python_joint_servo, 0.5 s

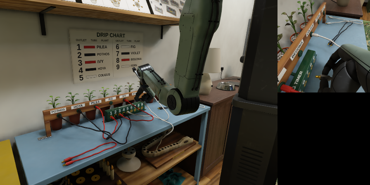R joints 31 1 105 -16 -78 88, 511 -293 894, 53 11 -84, -27 -92 -29, 1, tips 20 41 129, 25 68 130, 8 54 75, -13 52 67. Torso joints 744. Base. Camera -109 573 1263, 56 -78 -28, -81 -59 1
arm.servo_j([0.541, 0.017, 1.840, -0.277, -1.363, 1.537])
arm.gripper.move(0.001)
arm.move_thumb(0.020, 0.041, 0.129)
arm.move_index(0.025, 0.068, 0.130)
arm.move_middle(0.008, 0.054, 0.075)
arm.move_ring(-0.013, 0.052, 0.067)
torso.move(0.744)
base.move(0.000, 0.000, 0.000)

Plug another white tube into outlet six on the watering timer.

arm.servo_j([0.497, 0.125, 1.511, -0.315, -1.276, 1.591])
arm.gripper.move(0.000)
arm.move_thumb(0.024, 0.058, 0.120)
arm.move_index(0.028, 0.053, 0.121)
arm.move_middle(0.008, 0.054, 0.076)
arm.move_ring(-0.013, 0.052, 0.066)
